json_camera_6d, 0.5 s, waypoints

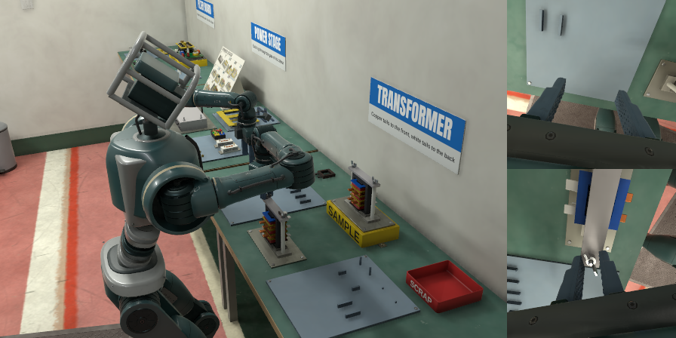R 43 82 1720, 4 90 43, -73 32 -60, 21. L -18 -47 1911, 3 90 43, 34 39 -85, 67. Base. Camera 1776, -4 -90 -43
{"right": {"position": [0.043, 0.082, 1.720], "rotation": [0.681, 0.291, -0.672, -0.731, 0.319, -0.603], "gripper": 0.021}, "left": {"position": [-0.018, -0.047, 1.911], "rotation": [0.940, -0.176, 0.291, 0.338, 0.394, -0.854], "gripper": 0.067}, "base": [0.000, 0.000, 0.000]}

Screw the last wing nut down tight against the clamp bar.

{"right": {"position": [0.044, 0.084, 1.722], "rotation": [0.632, 0.317, -0.707, -0.774, 0.297, -0.559], "gripper": 0.000}, "left": {"position": [-0.018, -0.047, 1.911], "rotation": [0.940, -0.175, 0.291, 0.338, 0.394, -0.854], "gripper": 0.067}, "base": [0.000, 0.000, 0.000]}
